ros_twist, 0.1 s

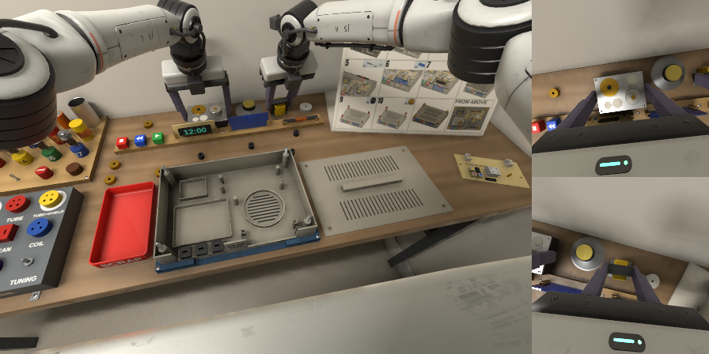R 697 -148 30, 34 5 -94, 14 -99 0, 54. L 682 62 37, 24 1 -97, 3 -100 0, 109. Base. Head -10 55. Camera 141 -12 463, 56 -10 -82, -17 -99 0

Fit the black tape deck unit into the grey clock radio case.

right_twist: {linear: {x: 0.000, y: 0.000, z: 0.000}, angular: {x: 0.00, y: 0.00, z: 0.00}}
right_gripper: {position: 0.044}
left_twist: {linear: {x: -0.016, y: -0.001, z: 0.208}, angular: {x: -0.04, y: 0.01, z: 0.16}}
left_gripper: {position: 0.099}
cmd_vel: {linear: {x: 0.000, y: 0.000}, angular: {z: 0.00}}
head: {pan: 0.00, tilt: 0.00}
